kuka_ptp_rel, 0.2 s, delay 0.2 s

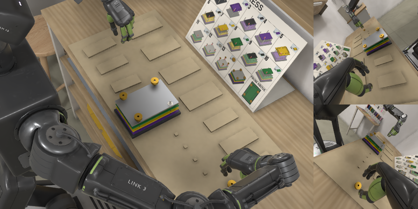R joints 67 56 -80 61 121 -83 -103, 473 -364 69, -1 1 -100, -18 98 2, 38, tips 15 20 124, 24 73 125, 6 73 125, -10 40 66, -21 39 59. L joints 50 65 -54 101 102 -66 -51, 438 266 129, 0 0 -100, -25 97 0, 30, tips 15 -25 125, 24 -69 126, 6 -70 126, -10 -40 66, -21 -39 60. Torso joints 450. Base. Camera 3 -709 1191, 30 50 -81, 86 -52 0

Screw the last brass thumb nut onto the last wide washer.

L: GRIP(29.2)
